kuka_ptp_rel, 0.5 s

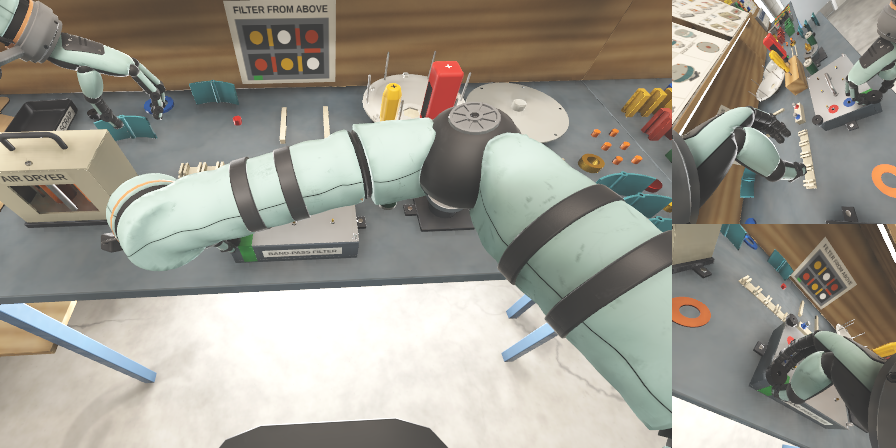R joints 99 5 -83 86 92 -117 152, 437 145 919, 1 0 -100, 98 -18 1, 21, tips 4 23 103, 21 57 105, 4 56 104. L joints 79 73 -56 84 137 -82 -13, 563 262 1053, -1 0 -100, -45 89 1, 40, tips 13 -13 105, 20 -66 105, 5 -66 105. Torso joints 232. Base. Head -3 46. Camera 145 -2 1347, 59 -3 -81, -5 -100 1

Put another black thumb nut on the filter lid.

R: PTP_REL {A1 0.00, A2 0.15, A3 -0.04, A4 0.15, A5 -0.02, A6 0.10, A7 -0.01}
R: GRIP(39.9)
R: SET_thumb({thumb_x 7.1, thumb_y -8.4, thumb_z 1.0})
R: SET_index({index_x 0.1, index_y 8.6, index_z 0.0})
R: SET_middle({middle_x 0.4, middle_y 10.4, middle_z 0.2})
L: PTP_REL {A1 0.09, A2 -0.11, A3 -0.06, A4 -0.02, A5 -0.08, A6 -0.01, A7 0.11}
L: GRIP(40.6)
